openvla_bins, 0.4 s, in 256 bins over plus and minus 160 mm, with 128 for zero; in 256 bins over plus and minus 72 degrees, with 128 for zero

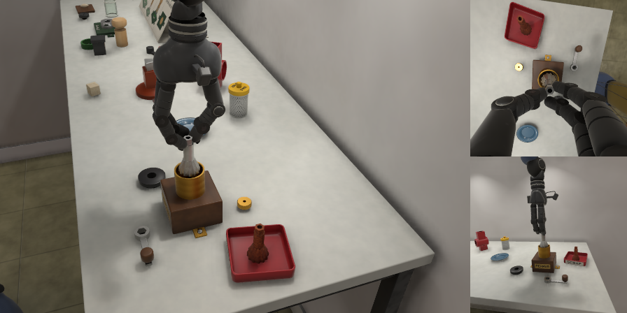R -85 -42 783, -6 83 56, -94 15 -32, 0, tips 0 -13 176, 15 15 178, -15 3 175. Base. Camera 618, 2 -80 -59

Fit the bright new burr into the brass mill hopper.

127 149 144 128 128 128 0 128 128 128 128 128 128 128 128 128 128 128 128
